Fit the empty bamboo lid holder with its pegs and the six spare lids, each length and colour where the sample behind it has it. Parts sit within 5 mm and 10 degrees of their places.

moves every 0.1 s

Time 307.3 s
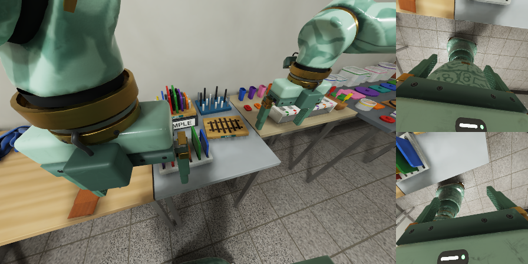C545 R554564321500600500599500516110e612506279 L476551273500600500599500516110e404485264 E491545

hold
L495500502
L486500506
L474500512
R499499499 L462500517
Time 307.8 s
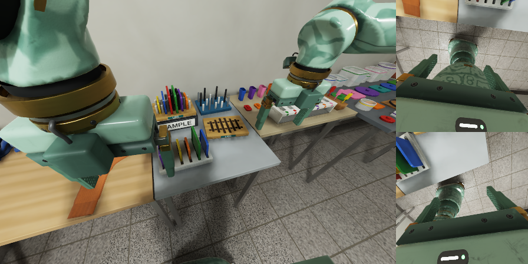C545 R554564321500600500599500516110e612506279 L469551276500600500599500516110e399487263 E491545

L454500521
R500499499 L449500523
L448500524
L448500524
L449501524
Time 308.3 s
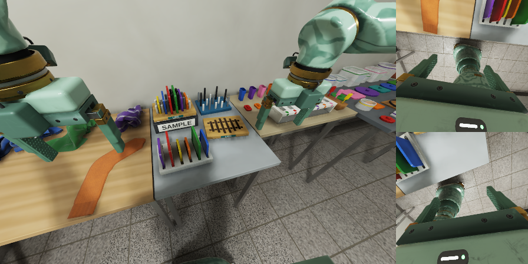C545 R554564321500600500599500516110e612506279 L442551289501600500599499516110e380499254 E491545

L449501524500500501500
L449503524
L448505524
L451510523
L455516521
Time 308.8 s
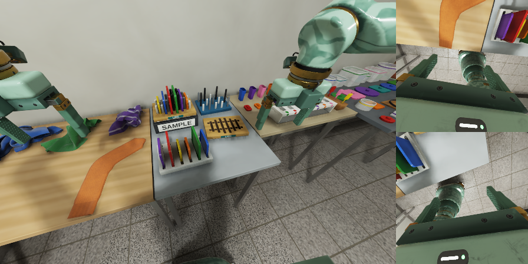C545 R554564321500600500599500516110e612506279 L419553301501600500599499516110e370510247 E491545

L467519515
L481519509
L492513504
L498506501500500501500
hold
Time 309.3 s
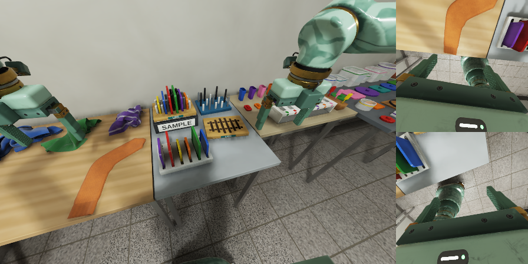C545 R554564321500600500599500516110e612506279 L409561305500600500599500516110e367516246 E491545

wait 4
L500498499
hold
hold
hold
B500499502
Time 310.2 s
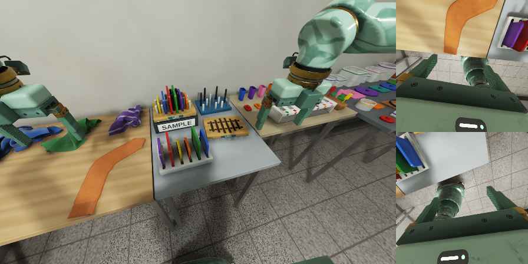C545 R554564321500600500599500516110e612506279 L409561305500600500599500516110e367516246 E491545

B499496508
B498492517
B497488527
B497485535
B496481542
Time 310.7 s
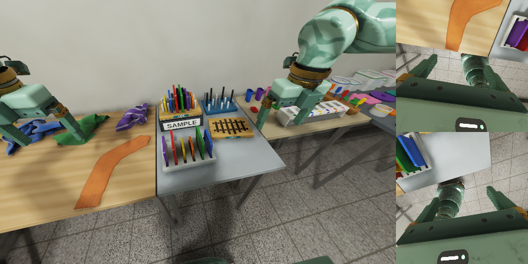C545 R554564321500600500599500516110e612506281 L409561305500600500599500516110e367516244 E491545

B495477550
B495474557
B494471564
B494469569
B494466574
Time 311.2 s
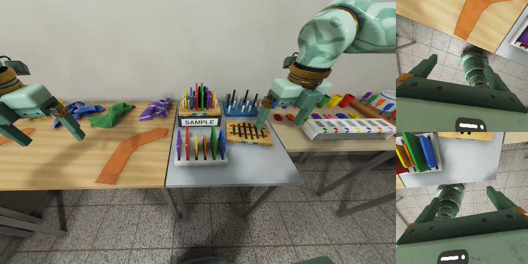C545 R554564321500600500599500516110e612506279 L409561305500600500599500516110e367516246 E491545

B494465577
B493463580
B493462583
B493461585
B494462584
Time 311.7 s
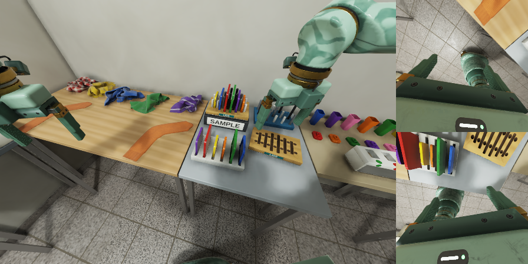C545 R554564321500600500599500516110e612506279 L409561305500600500599500516110e367516246 E491545

B494462584
B493462583
B493463580
L501499499 B494465576
B494468572
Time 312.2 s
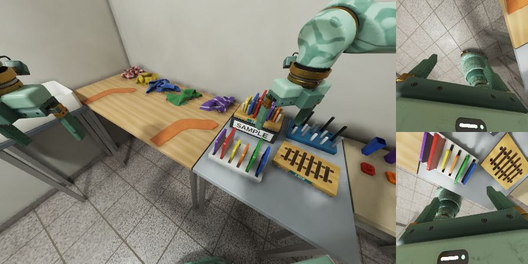C545 R554564321500600500599500516110e612506280 L409561305500600500599500516110e367516246 E491545

B494470567
B495472561
B495475555
B495478548
B496482540
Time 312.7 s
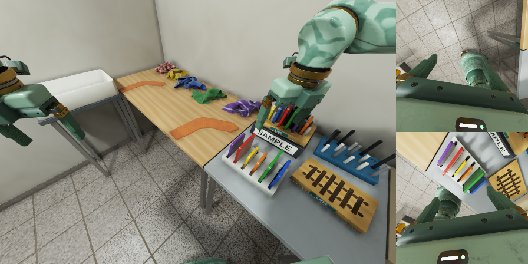C545 R554564321500600500599500516110e612506279 L409561305500600500599500516110e367516246 E491545

B497486532
B498490523
B498493515
hold
hold
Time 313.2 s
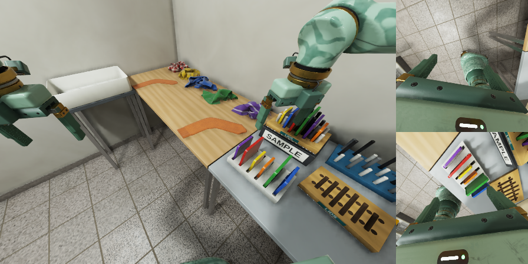C545 R554564321500600500599500516110e612506279 L409561305500600500599500516110e367516246 E491545

hold
hold
hold
hold
E492498
E470493
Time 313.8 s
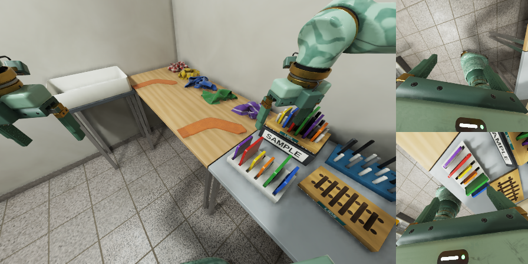C545 R553564321500600500599500516110e612506280 L409561305500600500599500516110e367516245 E491545

E438486
E404478
E378471
E363468
E364468
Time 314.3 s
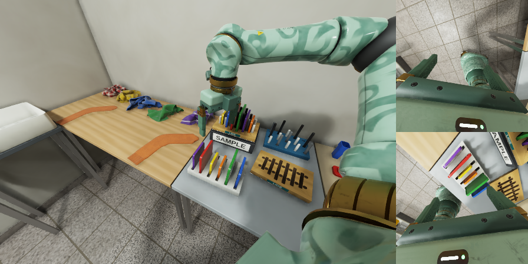C539 R504566336500600500580500560110e576508327 L384563255500600500580500560110e375518183 E463538

E380472
E409479
E446487
hold
hold
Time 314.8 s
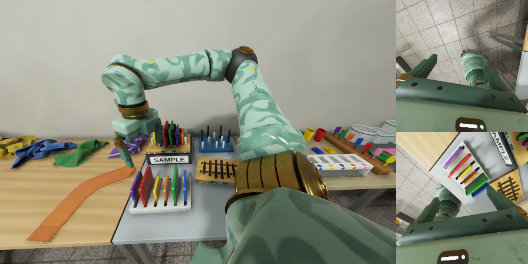C532 R456569328500600500545500589110e524510351 L384565201500600500545500589110e408521133 E437532

hold
hold
hold
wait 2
B496497501
B490492501
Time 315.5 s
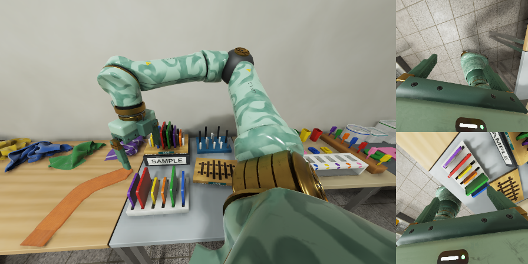C532 R455569327501600500544500590110e523510351 L384566200500600500544500590110e408521132 E436532

B482487502
B475482503
B469478504
B465474504
B461471505
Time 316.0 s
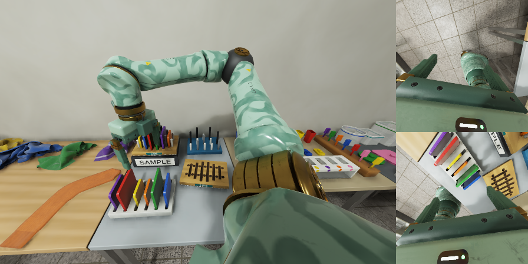C532 R455569327500600500544500590110e521510351 L384566200500600500544500590110e406521132 E436532

B457468505
B455466505
B454466506
B454466506
B455467505
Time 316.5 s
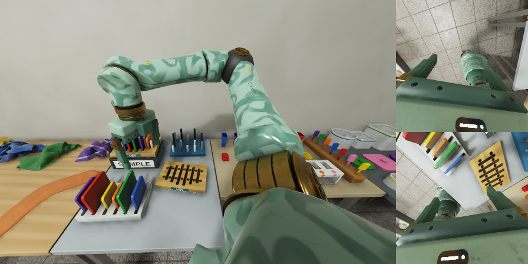C532 R455569327500600500544500590110e520511351 L384566200500600500544500590110e405521132 E436532

B457468505
B460471505
B465474504
B471478503
B477483503
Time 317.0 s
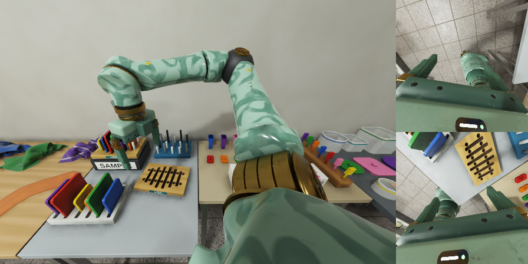C532 R455569327500600500544500590110e521511351 L384565200500600500544500590110e407521132 E436532

B483488502
B490493501
B496496501
B499493502
B498484504
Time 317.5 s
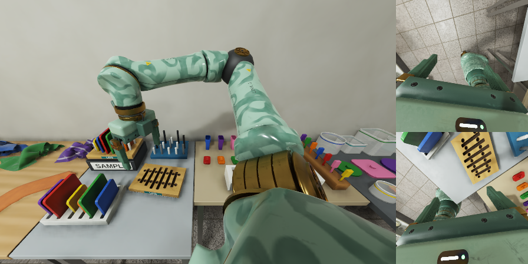C532 R455569328500600500544500590110e523511351 L384566200500600500544500590110e409521132 E436532

B496474506
B494465508
B493458509
B492453511
B491449512
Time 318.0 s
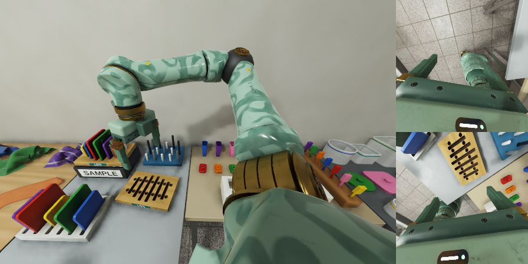C532 R455569327500600500544500590110e522510349 L384566200500600500544500590110e407521130 E436532

B491447513
B491447512
B492449512
B492453511
B493459510
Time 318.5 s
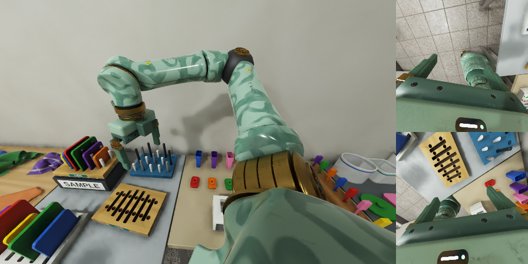C532 R455569327500600500544500590110e522510349 L384565200500600500544500590110e407521130 E436532

B494466508
B496474506
B497483503
hold
hold
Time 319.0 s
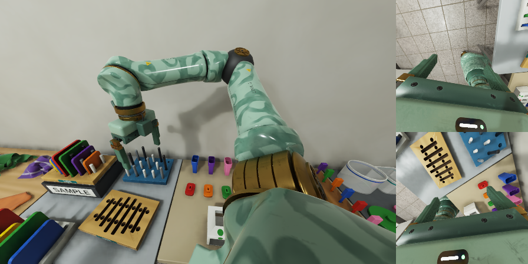C532 R455569327500600500544500590110e522510351 L384565200500600500544500590110e408521131 E436532

hold
hold
hold
E502501
E518502
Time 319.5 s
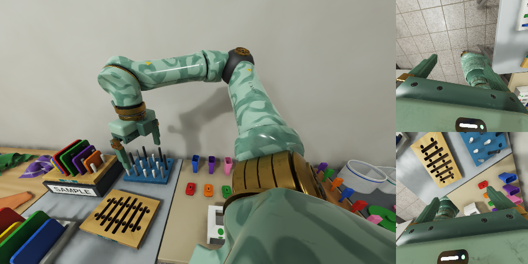C532 R455569328500600500544500590110e523510351 L384565201500600500544500590110e408521132 E436532

E547504
E581506
E608508
E620509
E614509
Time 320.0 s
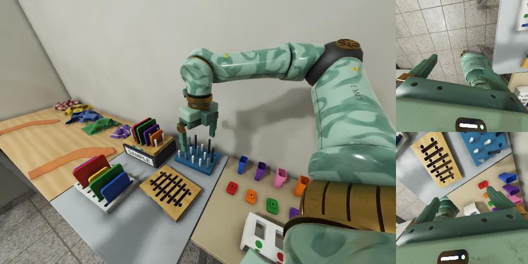C534 R504568335500600500580500560110e576510326 L384565254500600500580500560110e375520182 E463534

E591507
E556504
hold
hold
hold
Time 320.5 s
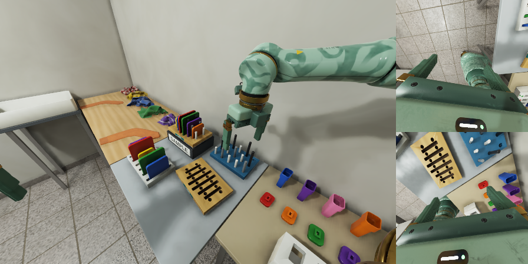C535 R531567330500600500592500538110e598509303 L394564282500600500592500538110e367520214 E478535

hold
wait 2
R498500509501504500500e496503505
R496500521502509500500e491505510
R493500535504515499500e483501513
R490500546506520499500
